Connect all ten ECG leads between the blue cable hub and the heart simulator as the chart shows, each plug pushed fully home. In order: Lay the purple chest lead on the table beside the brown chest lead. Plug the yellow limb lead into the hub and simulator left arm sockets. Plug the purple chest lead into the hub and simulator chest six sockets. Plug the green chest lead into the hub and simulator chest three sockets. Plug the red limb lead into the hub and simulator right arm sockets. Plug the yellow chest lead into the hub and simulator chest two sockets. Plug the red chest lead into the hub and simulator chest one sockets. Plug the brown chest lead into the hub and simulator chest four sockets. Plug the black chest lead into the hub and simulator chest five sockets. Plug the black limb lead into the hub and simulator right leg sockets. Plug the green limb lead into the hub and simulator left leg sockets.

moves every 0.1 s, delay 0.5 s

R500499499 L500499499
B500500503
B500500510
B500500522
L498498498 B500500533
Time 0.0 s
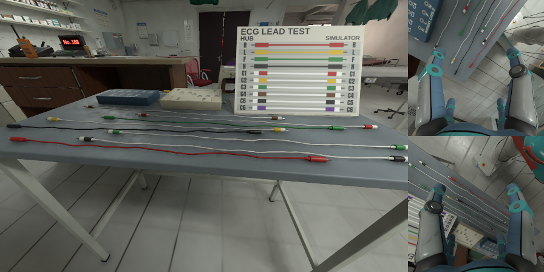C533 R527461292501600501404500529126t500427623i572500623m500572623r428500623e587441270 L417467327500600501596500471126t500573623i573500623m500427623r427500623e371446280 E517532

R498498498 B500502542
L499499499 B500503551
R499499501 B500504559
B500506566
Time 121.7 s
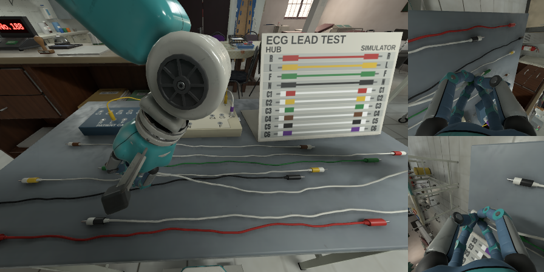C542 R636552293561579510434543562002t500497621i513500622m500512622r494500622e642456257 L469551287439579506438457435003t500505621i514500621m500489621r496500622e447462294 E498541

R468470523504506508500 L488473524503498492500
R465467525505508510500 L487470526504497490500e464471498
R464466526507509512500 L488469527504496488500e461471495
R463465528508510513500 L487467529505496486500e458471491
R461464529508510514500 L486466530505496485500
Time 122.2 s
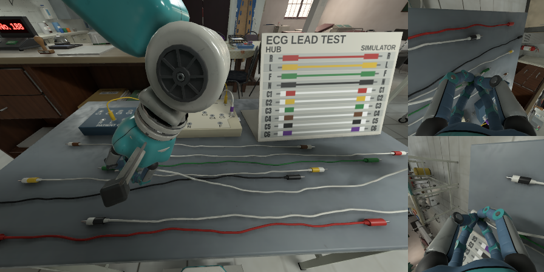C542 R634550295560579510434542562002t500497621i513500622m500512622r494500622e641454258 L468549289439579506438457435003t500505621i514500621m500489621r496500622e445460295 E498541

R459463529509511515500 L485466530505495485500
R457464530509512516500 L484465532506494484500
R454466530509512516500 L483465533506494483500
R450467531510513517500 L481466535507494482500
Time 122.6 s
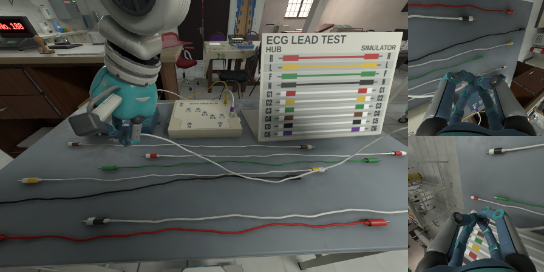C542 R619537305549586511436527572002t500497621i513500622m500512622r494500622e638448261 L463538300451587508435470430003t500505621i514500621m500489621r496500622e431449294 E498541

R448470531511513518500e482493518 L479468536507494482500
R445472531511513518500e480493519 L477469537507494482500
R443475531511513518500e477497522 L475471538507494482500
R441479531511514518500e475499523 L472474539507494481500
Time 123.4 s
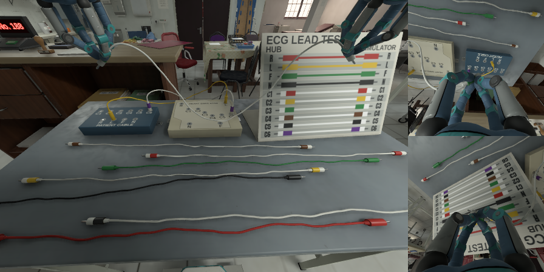C542 R579509333511596526465479591002t500497620i513500622m500512622r494500622e626440273 L451511329498598519444515419003t500505621i514500621m500489621r496500622e395438279 E498541

R437495528510512517500e460511523 L469502541507494483500
R438500528510512516500e457516522 L475517536506495484500t500480485i472500479m500528478r528500475
R441506528510511515500e454519520 L481529530506495485500
R448517528509510514500 L489539520505495486500t500478482i469500475m500531474r531500470
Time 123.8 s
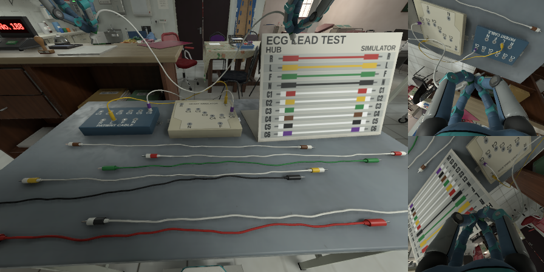C542 R552502347492591541492459591002t500497620i513500622m500512622r494500622e614441283 L439502347523593529458536417003t500505621i514500621m500489621r496500622e385442274 E498541

R458530526508509513500 L495544511505495487500t500480485i472500479m500528478r528500475
R475545519507509511500 L499545501505496489500t500481487i473500481m500527480r527500477
R492553508506508509500 L500542492504497490500m500526480e492532489
R500552491505505506500 L501533479503498493500
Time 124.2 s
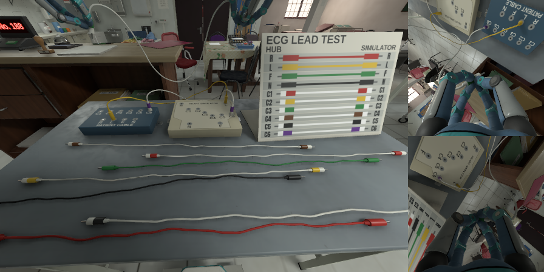C542 R525500360480581556520448583001t500498620i512500622m500512622r494500622e597445294 L428503365543582539476552418003t500505621i514500621m500489622r496500622e383454275 E498541

R502545475503502504500t500521482i467500471m500467471r534500466e509532498 L501525470t500481486
R502534463t500516488i473500480m500473480r528500476e512523497 L500522469501499499500
R502526459e513520496 L500525475
R501529468e506523496 L500529485
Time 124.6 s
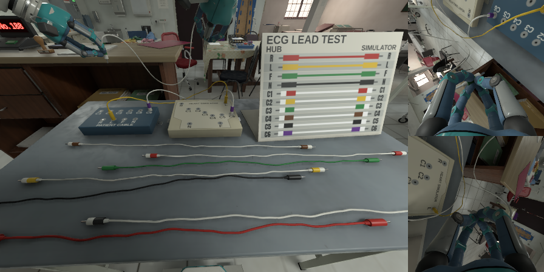C542 R506512371474569567542445572001t500498620i512500622m500512622r494500622e581459299 L425521372555569547493560420003t500505621i514500621m500489622r496500621e383471276 E498541

R501535481e499526496 L501531493
R500536492e495525496 L501528498
R501532497e494522496 L500524499
R501519498 L500513499
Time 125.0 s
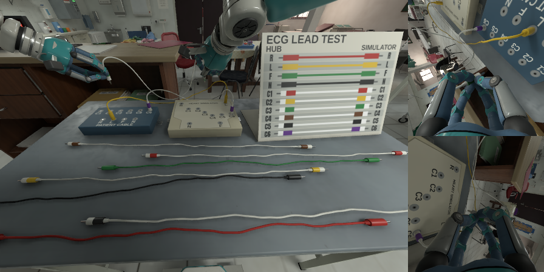C542 R506532363473565571548445568001t500498620i512500622m500513622r494500622e584473299 L425534362558564550499562422003t500505622i514500621m500489622r496500621e375477268 E498541

L500502499
hold
hold
R499499499 L500500498
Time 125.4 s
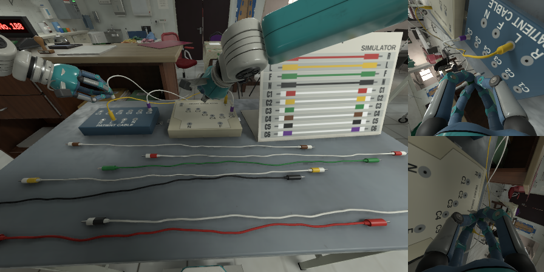C542 R506546354473565572548445568001t500498620i512500622m500513622r494500622e584483297 L426548358558564550499562422003t500505622i514500621m500489622r496500621e376485266 E498541

R498504497500500502500 L501505496499500499500
R498508496499500504500 L502509494
R499507498499500504500 L501508497
R501503501 L501504501
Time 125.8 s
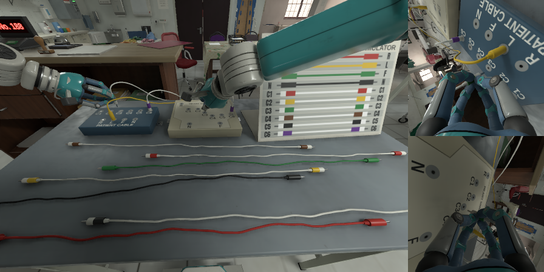C542 R506552354473565571548445568001t500498620i512500622m500513622r494500622e584487296 L425551358558564550499562422003t500505622i514500621m500489622r496500621e377488267 E498541

R502502503 L501501504
R502502503 L501501504
R501502501 L500502502
R500502500 L500503499t500480484i472500479m500528478r528500475
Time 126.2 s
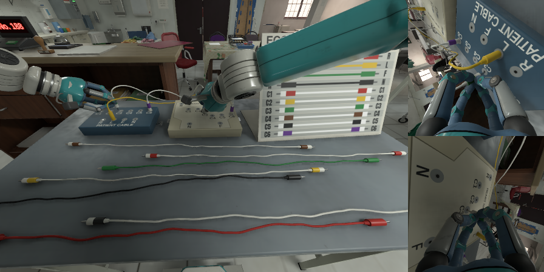C542 R506555353471564571550447569001t500498620i512500622m500513622r494500622e584489296 L426555356559564549499562421003t500505622i514500621m500489622r496500621e377490266 E498541

R500502499 L499503498t500481486i473500481m500526480r526500477
R500503498t500517487i472500478m500471478r530500474 L499504497500500500500t500480485i472500479m500528478r528500475
Rt500519484i468500474m500468474r533500469 Lt500478482i469500475m500531474r531500471
Rt500522482i466500470m500466470r535500465 Lt500475479i466500471m500534469r533500466
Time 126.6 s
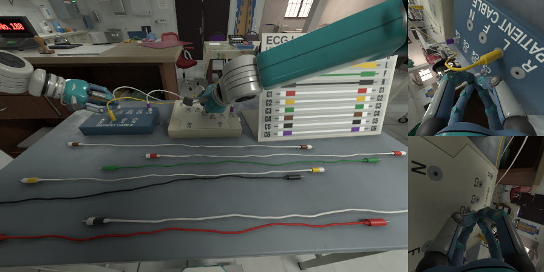C542 R506556355470564571551448569001t500498620i512500622m500513622r494500622e584491295 L426556358559564550499562421003t500505622i514500621m500489622r496500621e379492267 E498541

Rt500523480i465500467m500464467r536500462 Lt500474478i465500469m500535467r534500464
hold
R500500499
R500502499 L500502498
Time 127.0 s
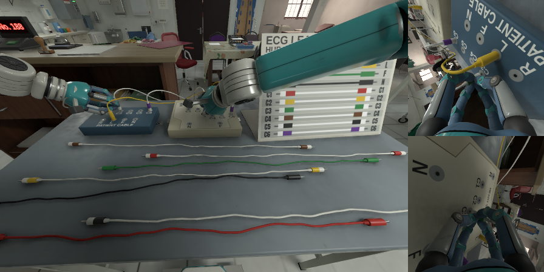C542 R506558355470564571551448568001t500498620i512500622m500513622r494500622e584492295 L426558358559563550500562422003t500505622i514500621m500489622r496500621e379494267 E498541

R500506499 L500505498
R500509499 L500509498
R500511499 L500511498
R500510499 L500512498
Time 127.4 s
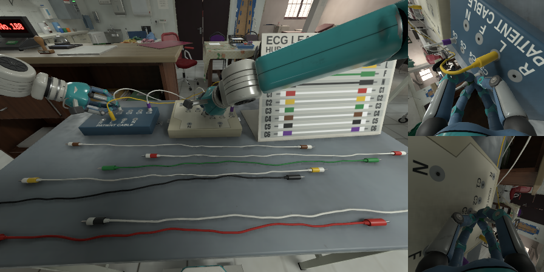C542 R506558355470564571551447568001t500498620i512500622m500513622r494500622e584492295 L426558358559563550500562422003t500505622i514500621m500489621r497500621e379494267 E498541

R500509499r536500463 L500510498r533500465
hold
hold
R500504499t500521481i465500469m500465469r536500464e499498501 L500505498t500475479i465500470m500534469r532500467
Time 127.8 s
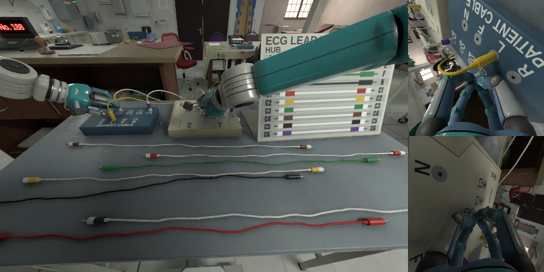C542 R506559355470563571551447568001t500498620i512500622m500513622r494500622e583494295 L426559359559563551500563422003t500505622i514500621m500489621r497500621e380495267 E498541

R500500499t500512489i473500480m500473480r526500477e499495502 L500500497t500484487i473500481m500526480r522500480
R500499500t500495499i492500495m500492495r504500494 L500499498t500501497i491500495m500507495r501500496
R500498499t500484503i506500501m500505501r488500501 L500498498t500512501i504500501m500493501r485500502
R501496499t500484504i508500502m500507502r487500502 L500496498t500512502i506500502m500491502r484500503
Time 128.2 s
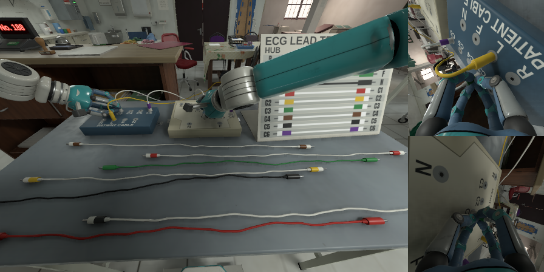C542 R506560355470562572551447568001t500498620i512500622m500513622r494500622e583495295 L426560359559562551500563423003t500505622i514500621m500489621r497500620e381496268 E498541

R501494499i508500502m500507502 L500494498i506500502m500491502
R502488495i506500501m500506501r494500501 L497488496t500506502m500492502
R504483489t500496500r496500500 L493483493t500506501i503500501r495500501
R507477484i501500500r497500500 L487476489t500504500i502500500m500499500
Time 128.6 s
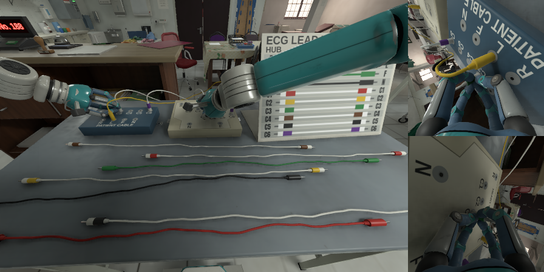C542 R506559354470564571551447568005t500495619i513500622m500513622r493500621e583493294 L426559358559563550500562422006t500508621i514500622m500488622r496500620e380495267 E498541

R508476481e516485502 L484475486t500502500
R506483486 L489483490e488486491
L496493496t500499500
hold
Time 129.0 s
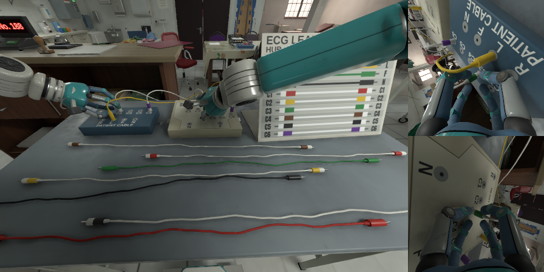C542 R507557353470564571551448569026t500481623i521500623m500520623r481500623e584492294 L425557357559564550499562421026t500519623i520500623m500479623r482500623e379494266 E498541

hold
hold
L500498498
R502492495 L497493496
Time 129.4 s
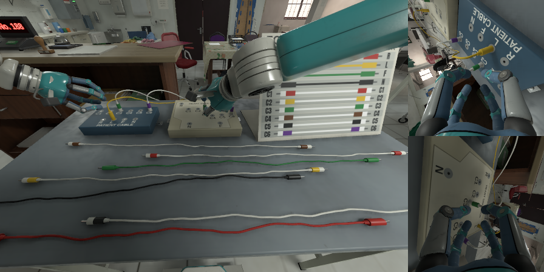C542 R509549347470564571551448568030t500479623i521500623m500522623r479500623e590487295 L420549353559564550500562421030t500522623i521500623m500478623r479500623e372487262 E498541

R505482488 L492483492
R510474480499498497500 L488475485499501502500
R516475473496495493500e518471501 L489473476498503507500
R523481468493492488500e519465500 L493479468496504513500
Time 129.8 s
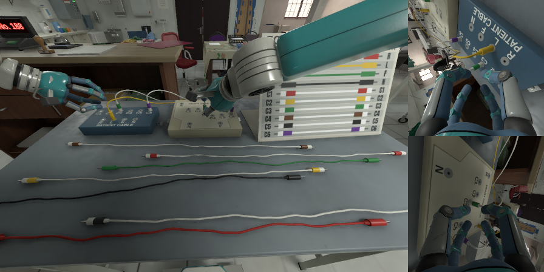C542 R509549347470564571551448568030t500478623i521500623m500522623r479500623e590487295 L420549353559564550500562421029t500521623i521500623m500478623r479500623e372486261 E498541

R529488463491488484500e519462498 L499486460494506517500
R533493461489485480500e516460497 L505492453493508520500
R537497458486483477500e513460496 L508496449492508523500e498478493
R539500457485482475500e508463495 L510499447491508526500e502469498
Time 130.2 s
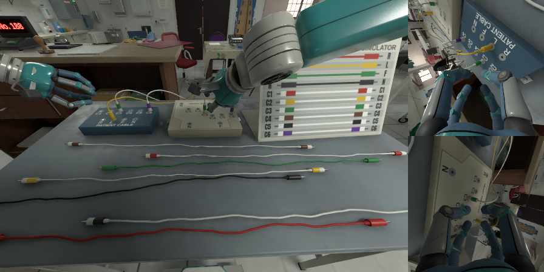C542 R512542341471566569548447570030t500478623i521500623m500522623r479500623e594483295 L416543348558566548497561421029t500521623i521500623m500478623r479500623e368481258 E498541

R539502457485481474500e502468496 L509502447491509527500
R540505456484480472500e497474498 L511504447490509528500
R539507456483480472500e490480501 L511507446490509529500
R538509457483480472500 L511509450490509529500
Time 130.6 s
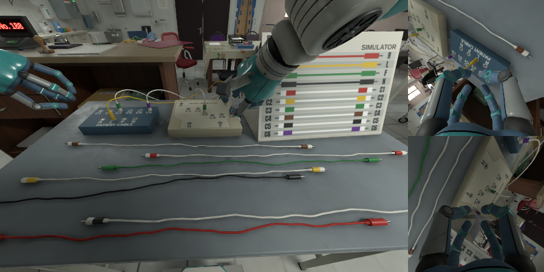C542 R525538325478581554520450584030t500478623i521500623m500522623r479500623e602467294 L415538330542583537474550417029t500521623i521500623m500478623r479500623e364463252 E498541

R537511458484480472500 L512512455490509528500
R535515460484480473500 L512517460490509527500
R533518464485481474500 L512520463491509526500
R529521467486483476500 L510522462492508525500
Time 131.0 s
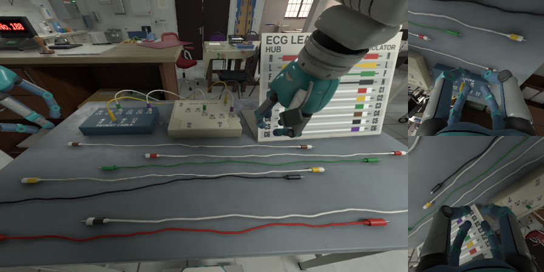C542 R542541306501595530478471593030t500478623i521500623m500522623r479500623e604453292 L418541306508597522448523418029t500521623i521500623m500478623r479500623e365454253 E498541

R524523471488485479500 L507522459493507522500
R521523474490487482500e470528507 L505522460494506519500e540539527
R518521478492491487500 L504520467495504514500e533534518
R513515484495494492500 L503514479497502509500
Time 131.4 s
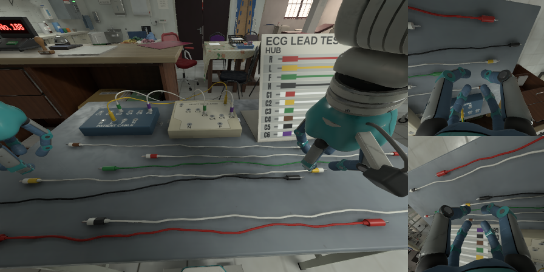C542 R558547288533593512447508584030t500478623i521500623m500522623r479500623e597451295 L422548288470595511435488425029t500521623i521500623m500478623r479500623e374459268 E498541

R506506493 L502505491498501504500
R501500498
hold
L500499499
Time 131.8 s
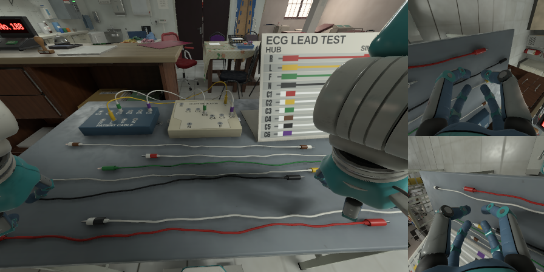C542 R569557276557582507438538568030t500478623i521500623m500522623r479500623e584462299 L423557272443582508435461434029t500521623i521500623m500478623r479500623e392474283 E498541

L492501497
L479505495500499500500
R510503497500498500500 L472508494500498500500
R528511493500495500500 L475509494500498500500
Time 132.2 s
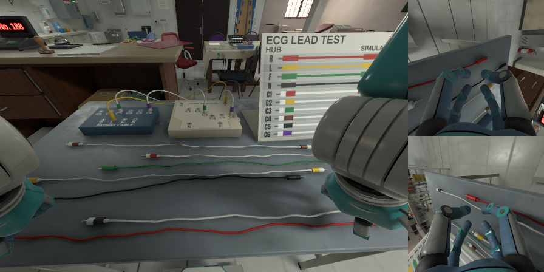C542 R572560273561579507437543564030t500478623i521500623m500522623r479500623e581467300 L424560268438579507437456436029t500521623i521500623m500478623r479500623e399481286 E498541

R534516493500494500500e528519494 L482509496
R525515496e530522492 L487510498
R512511499e522517493 L490509499
R505506500e515511495 L493507499
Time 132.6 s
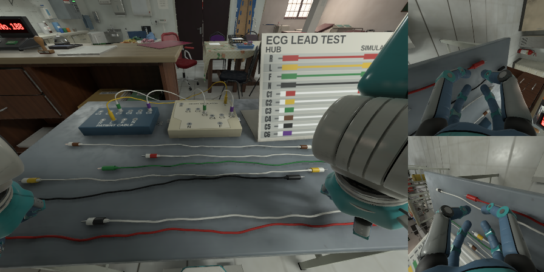C542 R572560273561579507437543564030t500478623i521500623m500522623r479500623e581467300 L418562267438579506438456435029t500521623i521500623m500478623r479500623e395480284 E498541

R501504499t500504500i495500500m500495500r505500500e507509497 L498505499t500495500i495500500m500506500r506500500
R499504499e500507499 L502503499
R497503499t500504500i495500500m500495500r505500500e498505500 L503503499t500495500i495500500
Rt500504500i495500500m500496500r505500500 Lt500495500m500502501r506500500
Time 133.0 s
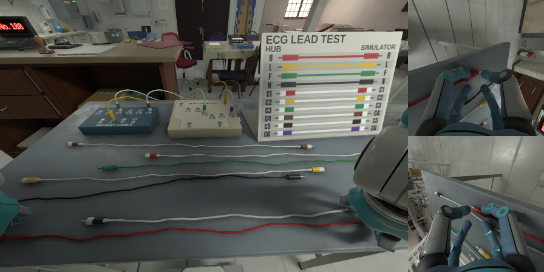C542 R584567271561579510433544560030t500478623i521500623m500522623r479500623e591473297 L411566266438579505439456434029t500521623i521500623m500478623r479500623e388481280 E498541

R499501499t500504501i502500501m500496501r505500500 Lt500495500i502500501m500498501r506500500
Rt500504500i502500500r505500499 Lt500495500r506500500
Rt500505500m500495500r506500500 L501502499t500495499r506500499
R500502499t500505500m500494500r505500500 Lt500495500r506500500
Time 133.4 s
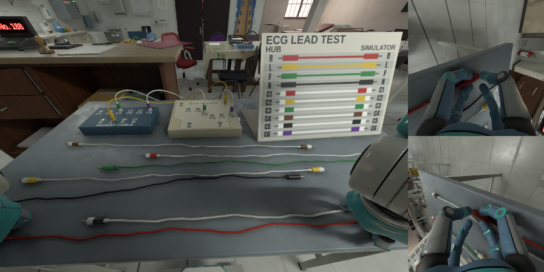C542 R584569271561579510433543560021t500482623i516500623m500516623r482500623e595477296 L410569266438579505439456434019t500517623i516500623m500484623r483500624e388482279 E498541

Rt500505500m500494500r505500500 Lt500495500r506500500
Rt500505500m500493500r506500500 Lt500495500r506500500
Rt500505500m500493499r506500500 Lt500495497i493500497m500507497r509500495
Rt500500499m500492499 L501503499t500484488i477500486m500523486r525500480
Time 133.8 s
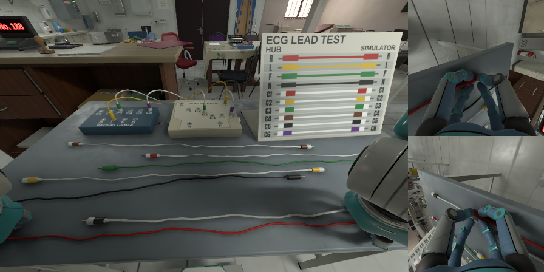C542 R584569271561579511433543560014t500486623i516500623m500514624r488500623e594478296 L410569266438579505439456434012t500511623i515500623m500485623r489500624e389482279 E498541

R501503499t500508495i492500497m500487493r510500494 Lt500474478i465500472m500535471r536500463
Lt500472475i463500467m500537467r538500458
L501502499t500475478i465500470m500533470r536500462
Lm500534470
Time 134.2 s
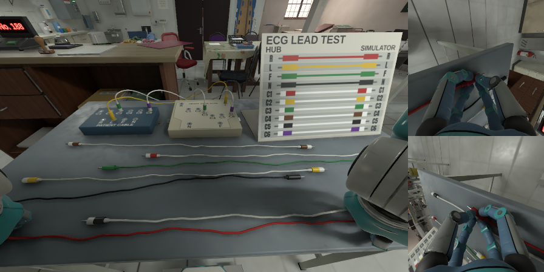C542 R583569271561579511433543560007t500491624i517500622m500511625r493500624e594478296 L410569266438578505439456434008t500507624i515500622m500485622r493500625e389483279 E498541

Rt500507497 Li464500468m500534468r536500461
hold
R501503499
R501504499
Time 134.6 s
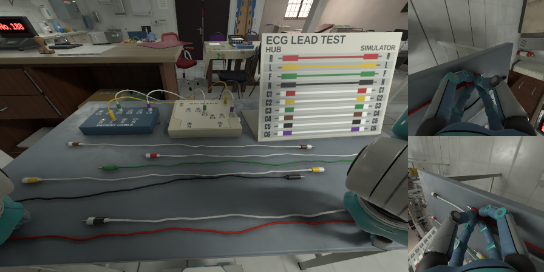C542 R583569271561579510433544560006t500491623i516500622m500510625r496500623e594478296 L410569266438578505439456434002t500504621i513500621m500489621r495500622e389483279 E498541

hold
hold
hold
R501505499
hold
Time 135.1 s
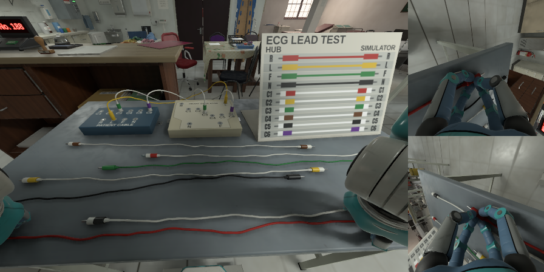C542 R583569271561579510433544560006t500491623i516500622m500510625r496500622e594478296 L410569266438578505439456434001t500504620i513500621m500489621r495500622e389483279 E498541

hold
R501503500t500506497i494500498m500490495r505500497
R501501500t500499499i498500499m500498497r496500499
R501500499t500492499i502500500m500506498r487500500
R501498499t500489500i504500501m500509499r485500501
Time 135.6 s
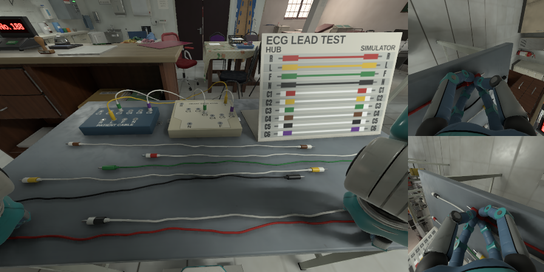C542 R583569271561578510433544560006t500491624i516500622m500510625r496500622e594478296 L410569266438578505439456434001t500504620i513500621m500489621r495500622e389483280 E498541

R500496499m500509499
R498493500t500496501r494500501
R491487500t500497500i503500501m500505500r495500500
R482481500i502500500m500502500r497500500
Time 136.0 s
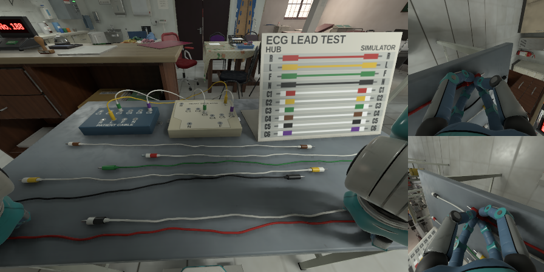C542 R583569271561579510433544560008t500491623i516500622m500512624r494500622e594478296 L410569266437578505439456434001t500504620i513500621m500489621r495500622e389483279 E498541

R473479501
R471482501
R481489501
hold
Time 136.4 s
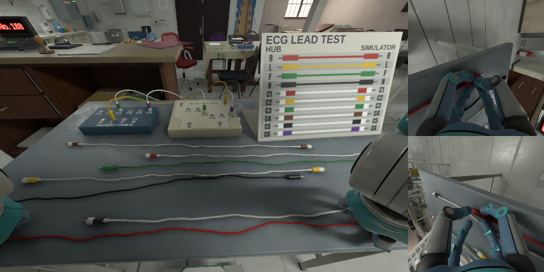C542 R583567271561579510433543560026t500481623i520500623m500520623r481500623e594477296 L410569266437578505439455434001t500504620i513500621m500489621r495500622e389483279 E498541

hold
hold
hold
hold
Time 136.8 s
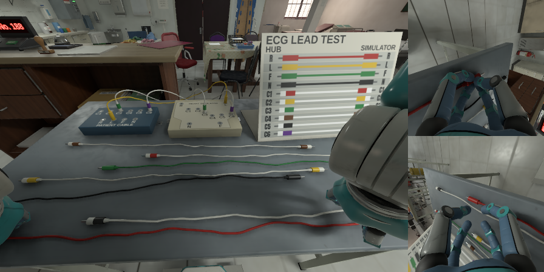C542 R572560272560579510433543560030t500479623i521500623m500522623r479500623e588474298 L410569266438578505439456434001t500504620i513500621m500489621r495500622e389483279 E498541

hold
R499498500
hold
hold
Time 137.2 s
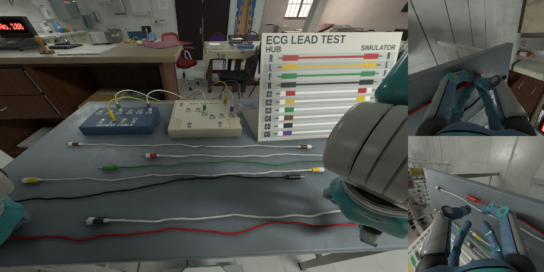C542 R572560272561579510433543560030t500479623i521500623m500522623r479500623e587473298 L410569266437578505439455434001t500504620i513500621m500489621r495500622e389483279 E498541

hold
R518508498500498500500
R534516496500496500500
R530516496500497500500
R516512499
